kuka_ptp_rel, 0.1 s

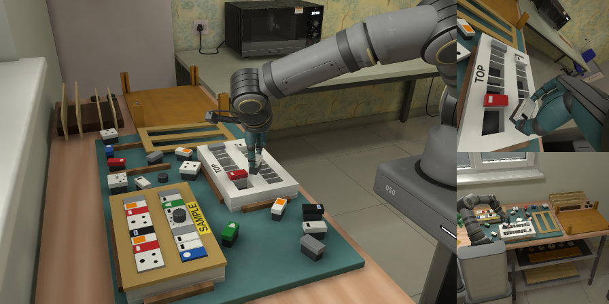R joints -26 47 -55 93 2 69 107, 429 -191 916, 0 0 -100, -66 -75 0, 24, tips 13 14 104, 13 64 105, 5 37 53. Torso joints 537. Base. Camera 755 488 1321, -32 -83 -46, -93 36 0

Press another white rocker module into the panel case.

PTP_REL {A1 2.65, A2 1.35, A3 -0.02, A4 -2.17, A5 1.40, A6 2.35, A7 1.35}
GRIP(8.7)
